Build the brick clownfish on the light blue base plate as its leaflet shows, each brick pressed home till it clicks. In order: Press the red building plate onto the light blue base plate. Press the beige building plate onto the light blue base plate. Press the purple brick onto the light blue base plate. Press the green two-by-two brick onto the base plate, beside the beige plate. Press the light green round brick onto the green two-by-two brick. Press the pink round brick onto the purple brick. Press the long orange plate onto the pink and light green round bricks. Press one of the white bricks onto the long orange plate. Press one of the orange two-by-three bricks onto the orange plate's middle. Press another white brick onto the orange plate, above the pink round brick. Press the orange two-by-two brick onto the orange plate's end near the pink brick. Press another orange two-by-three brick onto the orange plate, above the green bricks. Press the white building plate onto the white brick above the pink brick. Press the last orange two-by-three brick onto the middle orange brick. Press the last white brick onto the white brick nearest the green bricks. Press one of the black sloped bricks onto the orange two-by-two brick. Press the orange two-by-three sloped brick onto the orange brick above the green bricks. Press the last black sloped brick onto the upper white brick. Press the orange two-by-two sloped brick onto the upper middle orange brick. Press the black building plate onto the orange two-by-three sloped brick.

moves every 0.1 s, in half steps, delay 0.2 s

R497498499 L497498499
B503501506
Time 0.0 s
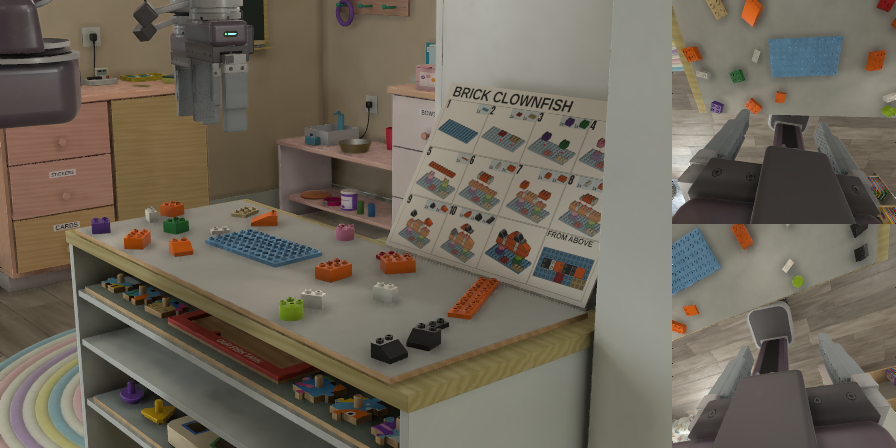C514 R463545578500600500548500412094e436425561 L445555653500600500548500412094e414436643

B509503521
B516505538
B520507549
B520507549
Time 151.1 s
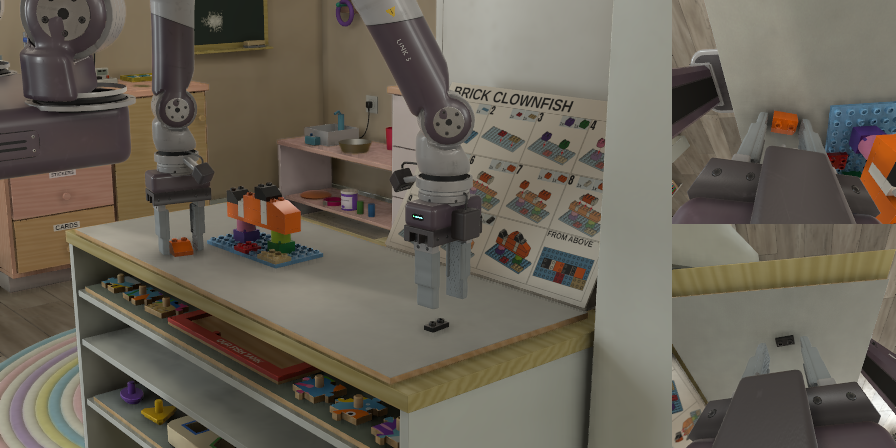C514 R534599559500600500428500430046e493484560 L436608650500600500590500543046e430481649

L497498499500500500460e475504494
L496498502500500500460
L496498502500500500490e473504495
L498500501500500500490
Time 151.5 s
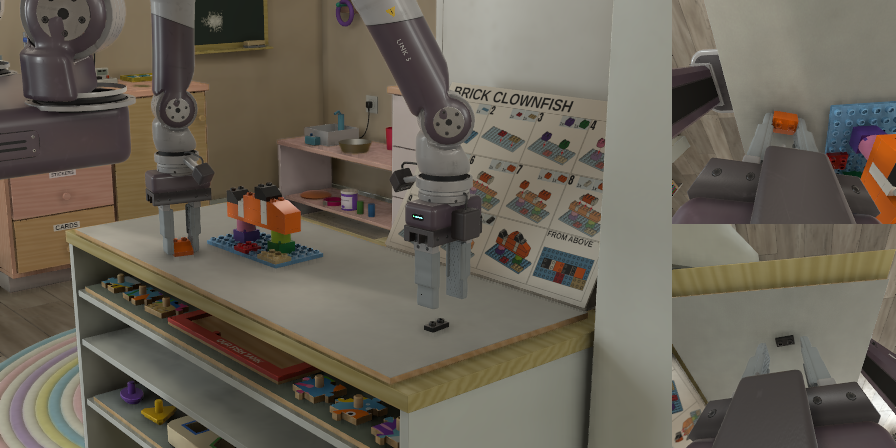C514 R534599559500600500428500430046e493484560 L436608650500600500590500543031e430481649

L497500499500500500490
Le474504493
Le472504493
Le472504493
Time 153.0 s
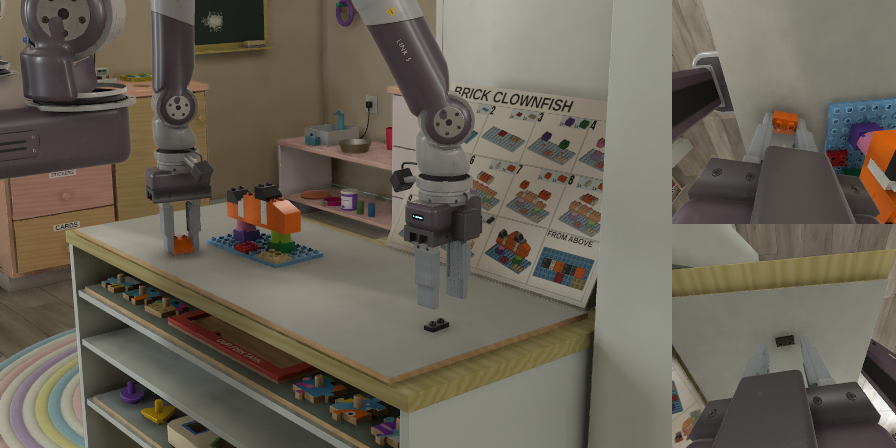C514 R534599559500600500428500430046e493484560 L437605651500600500593500537031e429478649

L521416506501562502500
L525414506501572502500
L526424507500578500500
L526438507498578501500
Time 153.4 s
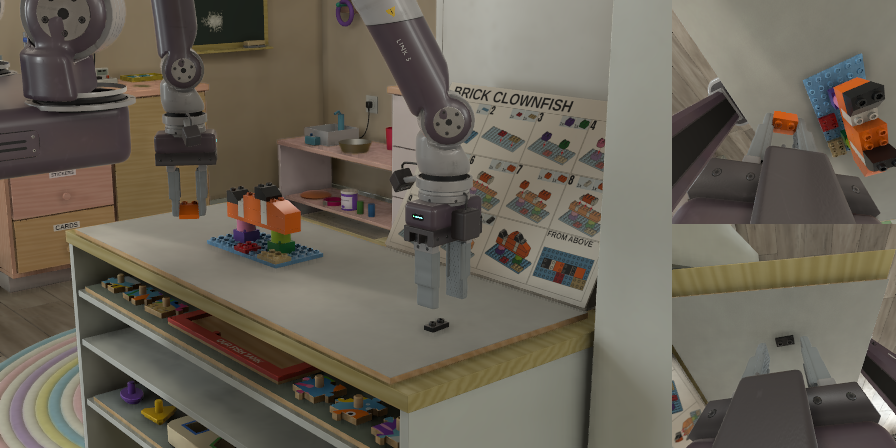C514 R534599559500600500428500430046e493484560 L442588652500600501600500493031e423463647

L526460507499578503500
L526482507501578502500
L526494507500576500500
L525498506500576500500
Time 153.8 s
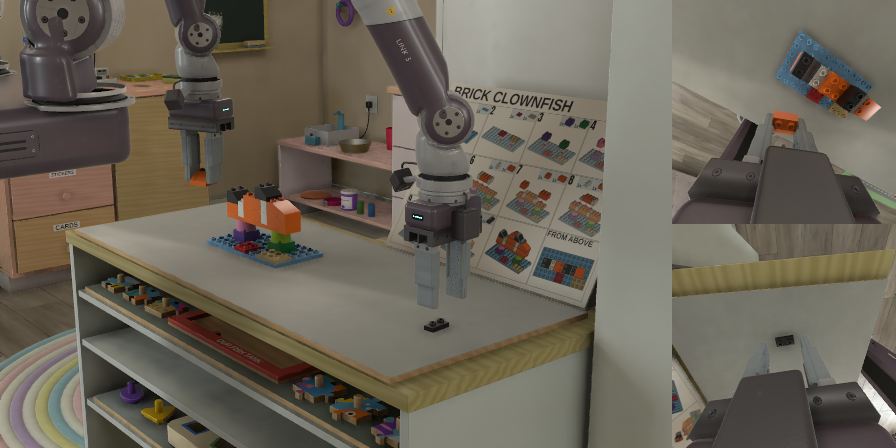C514 R534599559500600500428500430046e493484560 L448579653499600500579501439031e421458647

L528498507499576498500
L526500507499578498500
L526500507500578500500
L526498507502576499500
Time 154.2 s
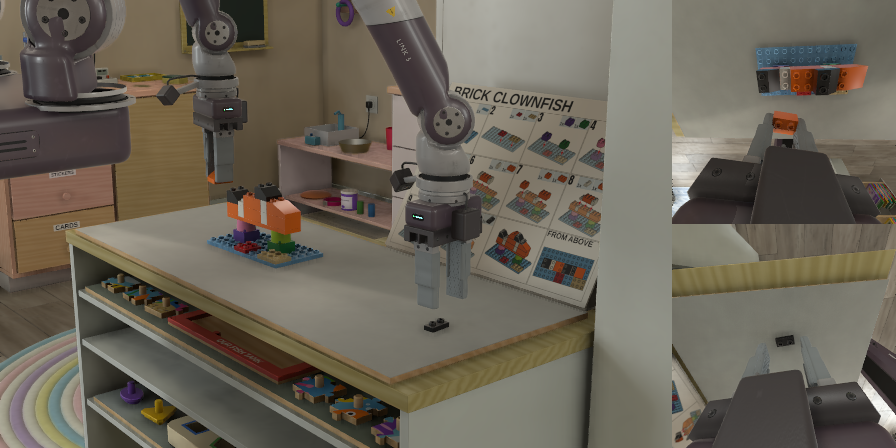C514 R534599559500600500428500430046e493484560 L454579655500600500533500406031e423460647

L525498506502576499500
L525498506500578500500
L525498506500578500500
L524498508499576498500
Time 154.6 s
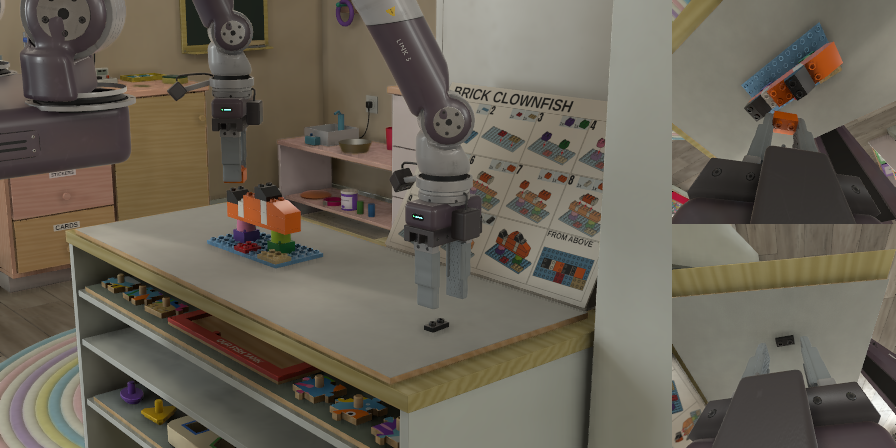C514 R534599559500600500428500430046e493484560 L460579656499600500476500403031e425462648

L521500507499568498500
L518500505500556500500
L512498503502540499500
L508498503502524499500
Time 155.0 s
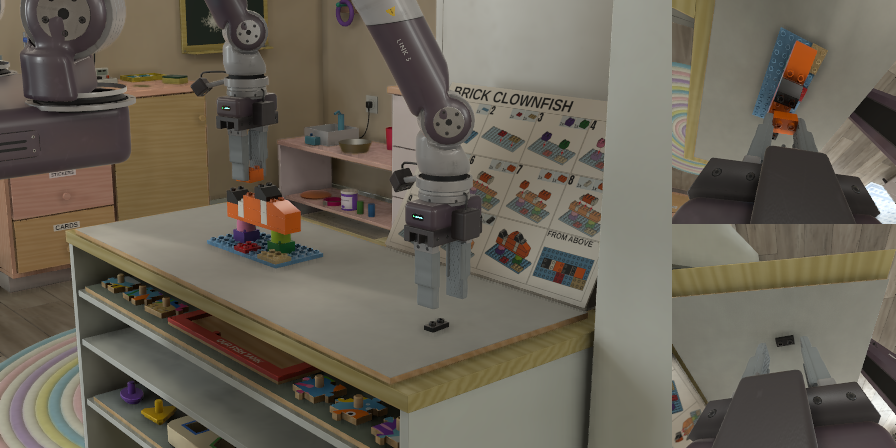C514 R534599559500600500428500430046e493484560 L465579657500600500432500427031e427465648

L501498502500512500500
hold
hold
hold
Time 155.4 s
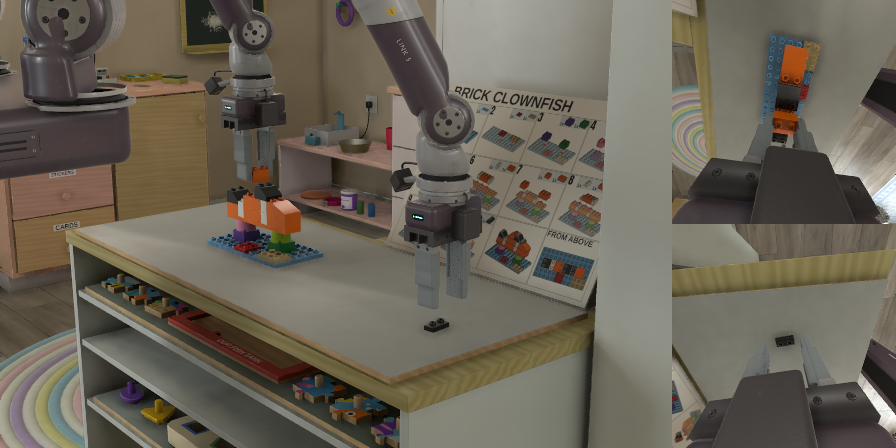C514 R534599559500600500428500430046e493484560 L467579657500600500423500436031e427465648

hold
L497504499
L496510502
L496516502
L497518499
L499514498
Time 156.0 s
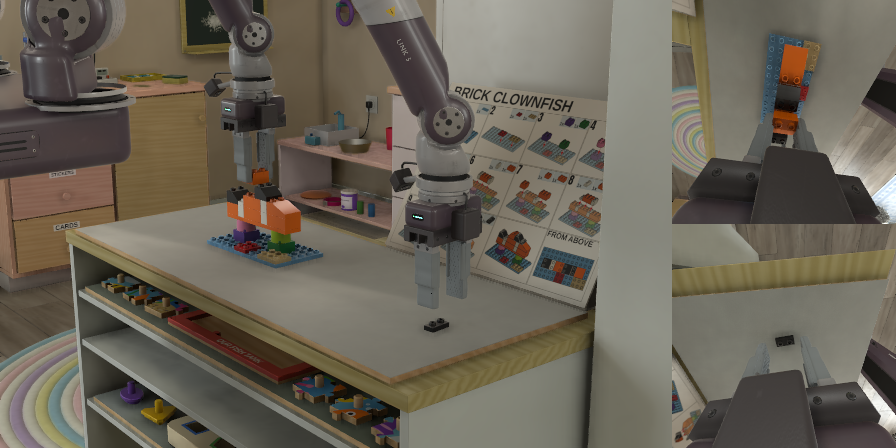C514 R534599559500600500428500430046e493484560 L466581658499600500424500436031e428467649

L499510498
L498506496
L496504497
L498502501
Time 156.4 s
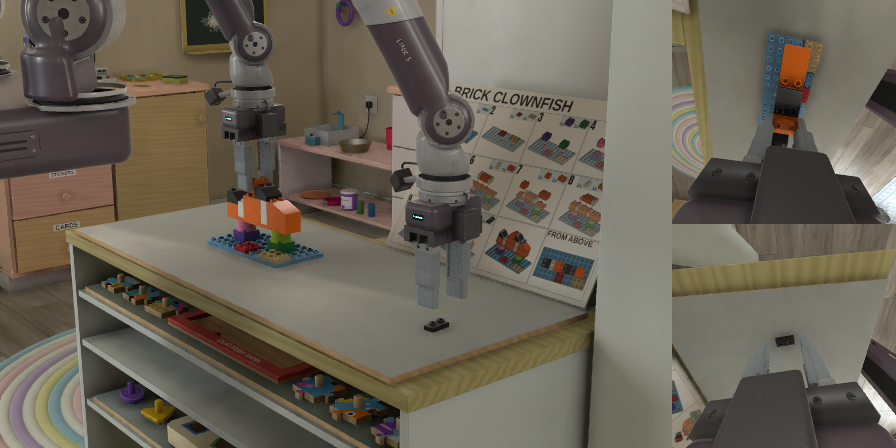C514 R534599559500600500428500430046e493484560 L467584657500600500424500435031e429469648

L499502503
hold
L496504502
L496506500
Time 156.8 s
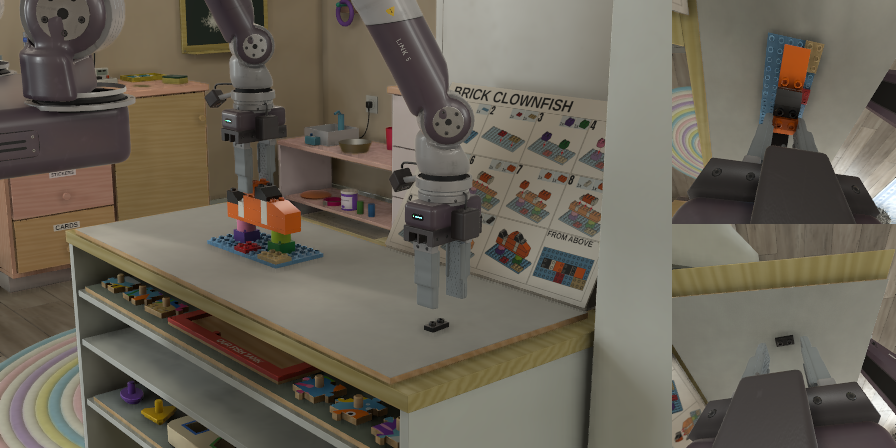C514 R534599559500600500428500430046e493484560 L467584657500600500424500436031e430469649

L496512500
L496514500
L496516500
hold
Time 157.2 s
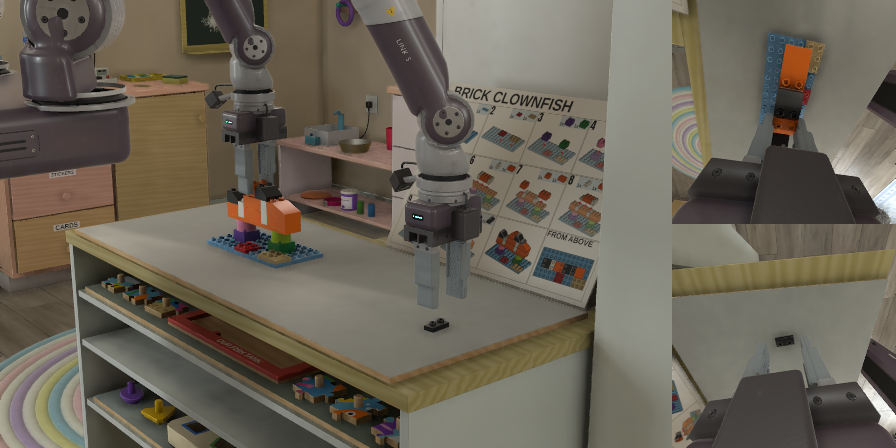C514 R534599559500600500428500430046e493484560 L467585657500600501424500435031e430470649

hold
L496514500
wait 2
R498506501 L496506500
R498514501 L496500500
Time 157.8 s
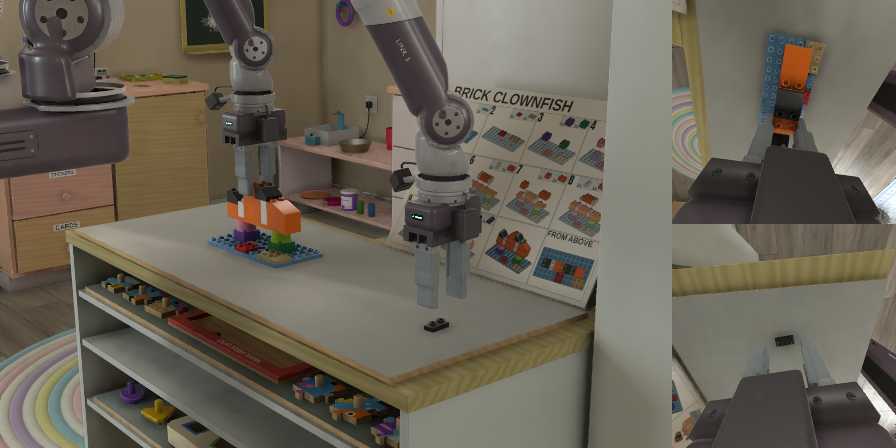C514 R534599559500600500428500430046e494484560 L467585657500600500424500436031e430470649

R498524501 L496498500
R498528501 L496498500500500500515
R496526500
R496520500
